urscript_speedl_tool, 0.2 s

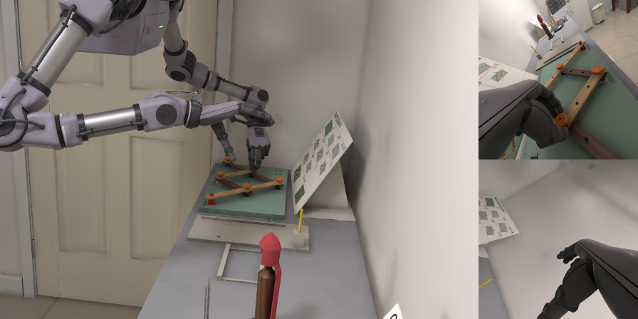R 43 344 1202, 71 71 0, 65 -64 41, 96, tips 15 -12 123, 26 105 124, 5 106 125, -16 106 122, -40 102 103. L 85 624 1851, -2 100 2, -22 -2 97, 26, tips 15 -27 124, 22 -68 125, 5 -67 125, -12 -43 56, -28 -40 51. Base. Camera 690, 2 31 95, 100 -6 0

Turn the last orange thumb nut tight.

speedl(in_tool([0.000, 0.000, 0.000, 0.00, 0.00, 0.00]), a=5) # right
rq_move(0) # right
set_thumb([0.000, 0.000, 0.000]) # right
set_index([0.000, 0.000, 0.000]) # right
set_middle([0.000, 0.000, 0.000]) # right
set_ring([0.000, 0.000, 0.000]) # right
set_little([0.000, 0.000, 0.000]) # right
speedl(in_tool([0.000, -0.002, 0.000, -0.01, 0.02, -1.87]), a=5) # left
rq_move(183) # left
set_thumb([-0.001, 0.005, 0.000]) # left
set_index([0.000, 0.000, 0.000]) # left
set_middle([0.000, -0.006, 0.002]) # left
set_ring([0.000, 0.003, 0.013]) # left
set_little([0.000, 0.003, 0.010]) # left
set_base([0.000, 0.000, 0.00])
